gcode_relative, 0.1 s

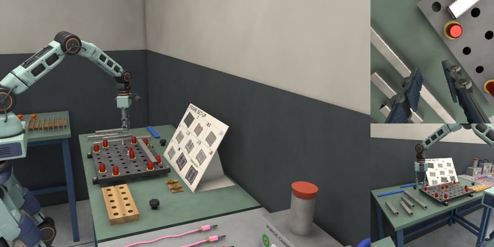R 581 220 909, 0 0 -100, -43 -91 0, 37. Base. Camera 215 -1489 1454, 37 88 -29, 92 -39 -1

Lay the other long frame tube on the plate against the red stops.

G91 G1 X-2.6 Y16.4 Z-5.5 A-0.2 B-0.1 C4.6 S36.7
